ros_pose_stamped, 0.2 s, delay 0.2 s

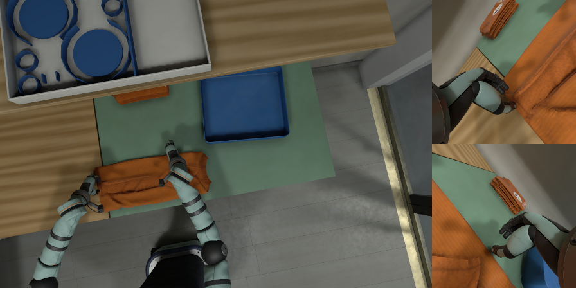R 737 -154 61, 11 2 -99, 98 16 12, 28, tips 13 19 104, 18 60 105, 4 60 105. L 655 167 59, -11 1 -99, -99 11 11, 28, tips 13 -19 104, 18 -59 105, 4 -60 105. Base. Camera 606 -307 1244, 11 -2 -99, -18 -98 0
right_pose: {position: {x: 0.7370, y: -0.1544, z: 0.0606}, orientation: {x: 0.647, y: 0.760, z: 0.045, w: 0.037}}
right_gripper: {position: 0.0281}
right_thumb: {thumb_x: 0.0130, thumb_y: 0.0189, thumb_z: 0.1042}
right_index: {index_x: 0.0177, index_y: 0.0595, index_z: 0.1050}
right_middle: {middle_x: 0.0036, middle_y: 0.0597, middle_z: 0.1053}
left_pose: {position: {x: 0.6548, y: 0.1669, z: 0.0593}, orientation: {x: 0.665, y: -0.745, z: -0.042, w: 0.036}}
left_gripper: {position: 0.0279}
left_thumb: {thumb_x: 0.0127, thumb_y: -0.0190, thumb_z: 0.1042}
left_index: {index_x: 0.0177, index_y: -0.0593, index_z: 0.1049}
left_middle: {middle_x: 0.0035, middle_y: -0.0596, middle_z: 0.1051}
base: {forward: 0.0000, left: 0.0000, turn_left: 0.000}

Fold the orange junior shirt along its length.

right_pose: {position: {x: 0.7400, y: -0.1373, z: 0.0929}, orientation: {x: 0.605, y: 0.792, z: 0.072, w: 0.051}}
right_gripper: {position: 0.0283}
right_thumb: {thumb_x: 0.0129, thumb_y: 0.0184, thumb_z: 0.1041}
right_index: {index_x: 0.0177, index_y: 0.0596, index_z: 0.1050}
right_middle: {middle_x: 0.0037, middle_y: 0.0601, middle_z: 0.1047}
left_pose: {position: {x: 0.6538, y: 0.1697, z: 0.0867}, orientation: {x: 0.628, y: -0.778, z: -0.014, w: 0.010}}
left_gripper: {position: 0.0281}
left_thumb: {thumb_x: 0.0129, thumb_y: -0.0185, thumb_z: 0.1042}
left_index: {index_x: 0.0178, index_y: -0.0601, index_z: 0.1050}
base: {forward: -0.0001, left: 0.0000, turn_left: 0.000}
